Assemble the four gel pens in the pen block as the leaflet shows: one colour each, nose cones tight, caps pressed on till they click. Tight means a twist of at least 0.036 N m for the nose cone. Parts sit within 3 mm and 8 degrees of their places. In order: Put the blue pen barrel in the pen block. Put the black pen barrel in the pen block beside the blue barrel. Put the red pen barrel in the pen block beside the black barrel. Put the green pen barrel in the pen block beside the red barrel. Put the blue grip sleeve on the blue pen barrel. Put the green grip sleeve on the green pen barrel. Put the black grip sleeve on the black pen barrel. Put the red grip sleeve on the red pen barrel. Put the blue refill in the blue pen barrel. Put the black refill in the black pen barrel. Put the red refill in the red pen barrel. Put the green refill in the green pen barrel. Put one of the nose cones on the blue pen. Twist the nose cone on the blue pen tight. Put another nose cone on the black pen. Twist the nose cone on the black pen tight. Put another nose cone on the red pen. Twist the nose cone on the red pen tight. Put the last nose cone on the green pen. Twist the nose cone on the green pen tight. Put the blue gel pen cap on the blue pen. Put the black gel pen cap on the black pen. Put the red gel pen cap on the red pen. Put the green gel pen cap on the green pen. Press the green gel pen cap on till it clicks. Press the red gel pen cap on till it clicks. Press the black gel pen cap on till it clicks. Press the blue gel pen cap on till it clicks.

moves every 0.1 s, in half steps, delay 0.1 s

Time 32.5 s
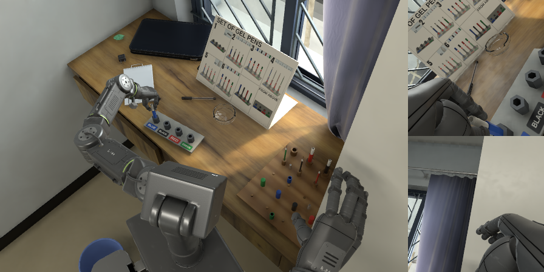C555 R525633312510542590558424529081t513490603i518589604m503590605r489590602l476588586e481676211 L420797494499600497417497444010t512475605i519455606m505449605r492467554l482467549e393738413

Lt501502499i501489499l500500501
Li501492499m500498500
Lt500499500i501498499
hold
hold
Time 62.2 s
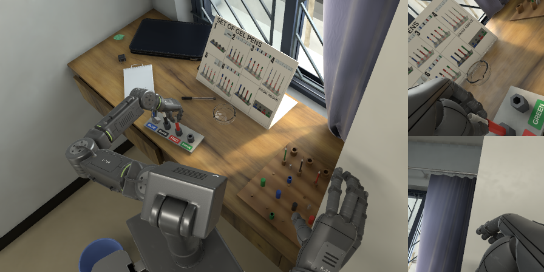C555 R525633312510542590558424529081t513490603i518589604m503590605r489590602l476588586e481676211 L444796477499600500414499450003t513469605i520453606m506452606r492466554l482467549e387742403

L501502497
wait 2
Lt500499500i500501500
Lt500499500i500501500m500501500
Lt500501500i500499500m500499500
Lt500502500i500498500m500498500
Lt500503500i500497500m500497500
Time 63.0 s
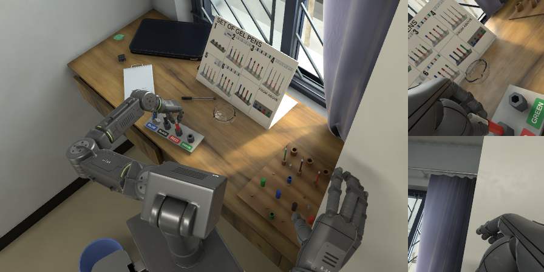C555 R525633312510542590558424529081t513490603i518589604m503590605r489590602l476588586e481676211 L444797476499600500414499450005t512470605i520453606m506452606r492466554l482467549e387742403

Lt500503500i500497500m500496500
Lt500507500i500493500m500493500
Lm500495500r500500501l500500501
Lt500503499
hold
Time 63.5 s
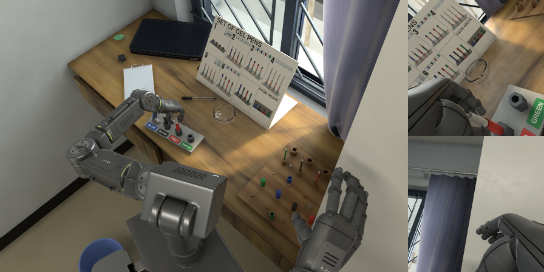C555 R525633312510542590558424529081t513490603i518589604m503590605r489590602l476588586e481676211 L444797476499600500414499450018t512476605i520446606m506445606r492466554l482467549e387742403

hold
hold
hold
Li500500499
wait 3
L502480499e500500500
L504460499e497494499
L509436495e496488499
L520424491e494482502
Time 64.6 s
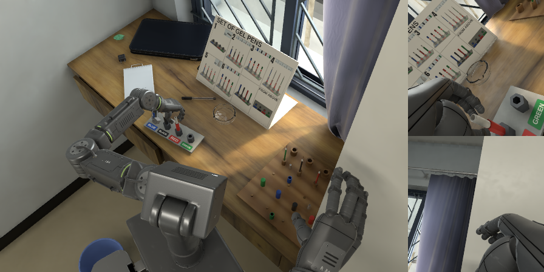C555 R525633312510542590558424529081t513490603i518589604m503590605r489590602l476588586e481676211 L444795477499600500414499449019t512477604i520444605m506445606r492466555l482467550e387742403

L547430477501502502500e499482509
L578444463500504500500
L607464450498508501500
L622478445498510501500
L630490442500514500500e530484548
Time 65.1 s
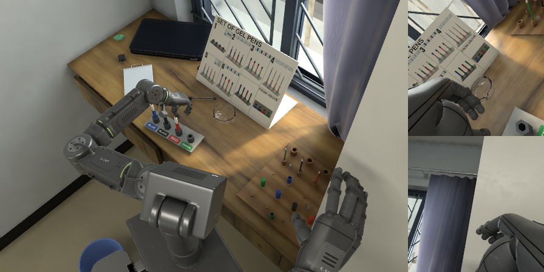C555 R525633312510542590558424529081t513490603i518589604m503590605r489590602l476588586e481676211 L457782470498600501412499452019t512476604i520444605m506445606r492466555l482467550e388737407

L631494439499514498500e540482556
L633496439499514498500e549478563
L633494439499514498500e557472569
L631494439499514498500e568454575
L631494439499514498500e577438578
